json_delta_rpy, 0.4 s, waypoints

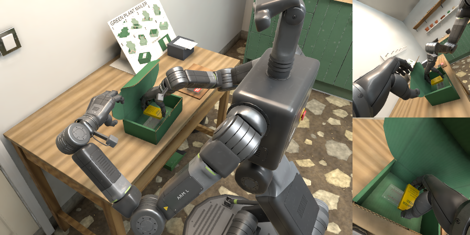R 456 1 911, 0 0 -100, 100 9 0, 81, tips 15 0 125, 21 95 126, 4 96 125, -13 95 122, -28 92 108. L 430 230 1097, 15 -65 -74, -17 72 -67, 56, tips 15 -11 124, 21 -82 125, 4 -82 125, -13 -83 122, -28 -85 109. Base. Camera -131 748 1767, 39 -61 -69, -84 -53 0

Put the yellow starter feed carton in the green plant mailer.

{"right": {"position": {"x": 1.2, "y": -1.4, "z": -29.7}, "rotation": {"roll": 0.3, "pitch": -0.2, "yaw": 0.0}, "grip": 0.69, "thumb": {"thumb_x": 0.5, "thumb_y": 7.2, "thumb_z": 1.3}, "index": {"index_x": 0.0, "index_y": -4.5, "index_z": 0.7}, "middle": {"middle_x": 0.0, "middle_y": -2.5, "middle_z": 0.1}, "ring": {"ring_x": 0.1, "ring_y": -1.3, "ring_z": 0.1}, "little": {"little_x": 0.0, "little_y": 0.1, "little_z": 0.4}}, "left": {"position": {"x": -0.4, "y": -1.0, "z": 0.4}, "thumb": {"thumb_x": 0.1, "thumb_y": 0.1, "thumb_z": 0.0}, "index": {"index_x": 0.0, "index_y": 0.5, "index_z": 0.5}, "middle": {"middle_x": 0.0, "middle_y": -0.1, "middle_z": 0.0}, "little": {"little_x": 0.1, "little_y": 0.0, "little_z": 0.0}}}
